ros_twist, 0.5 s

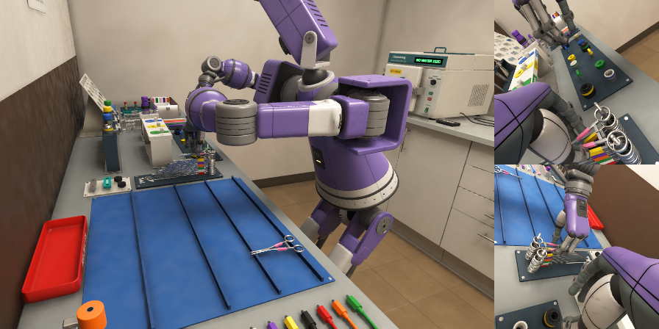R 298 -436 167, 0 0 -100, 71 70 0, 28, tips 15 25 125, 24 68 125, 6 68 125, -10 40 66. L 367 -268 89, -1 0 -100, -5 100 0, 13, tips 15 -32 125, 24 -62 126, 7 -59 126, -10 -43 56. Base. Camera 620 762 462, -37 -85 -37, -92 39 3

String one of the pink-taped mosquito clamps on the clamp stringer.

right_twist: {linear: {x: 0.000, y: 0.000, z: 0.000}, angular: {x: 0.00, y: 0.00, z: 0.00}}
right_gripper: {position: 0.028}
right_thumb: {thumb_x: 0.000, thumb_y: 0.000, thumb_z: 0.000}
right_index: {index_x: 0.000, index_y: 0.000, index_z: 0.000}
right_middle: {middle_x: 0.000, middle_y: 0.000, middle_z: 0.000}
right_ring: {ring_x: 0.000, ring_y: 0.000, ring_z: 0.000}
left_twist: {linear: {x: 0.001, y: -0.001, z: -0.023}, angular: {x: 0.01, y: 0.06, z: -0.03}}
left_gripper: {position: 0.000}
left_thumb: {thumb_x: -0.002, thumb_y: 0.007, thumb_z: 0.002}
left_index: {index_x: 0.000, index_y: 0.000, index_z: 0.000}
left_middle: {middle_x: 0.000, middle_y: 0.000, middle_z: 0.000}
left_ring: {ring_x: 0.000, ring_y: 0.000, ring_z: 0.000}
cmd_vel: {linear: {x: 0.000, y: 0.000}, angular: {z: 0.000}}
